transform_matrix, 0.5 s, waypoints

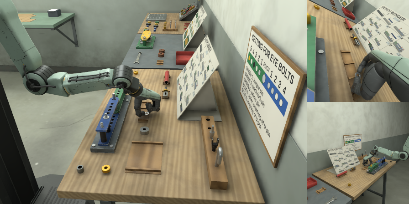R 614 83 7, 0 0 -100, 71 71 0, 7, tips 23 36 128, 24 73 130, 8 52 83, -13 48 74. Base. Camera 750 -856 626, -10 86 -50, 99 11 -1
matrix: -0.705 0.709 -0.004 0.614 0.709 0.705 0.005 0.083 0.006 0.001 -1.000 0.007; gripper: 0.007; thumb: 0.023 0.036 0.128; index: 0.024 0.073 0.130; middle: 0.008 0.052 0.083; ring: -0.013 0.048 0.074
base: 0.000 0.000 0.000

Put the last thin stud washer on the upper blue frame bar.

matrix: -0.649 0.761 -0.004 0.601 0.761 0.649 0.005 0.061 0.006 0.000 -1.000 0.039; gripper: 0.000; thumb: 0.023 0.039 0.127; index: 0.024 0.069 0.129; middle: 0.008 0.053 0.079; ring: -0.013 0.049 0.070
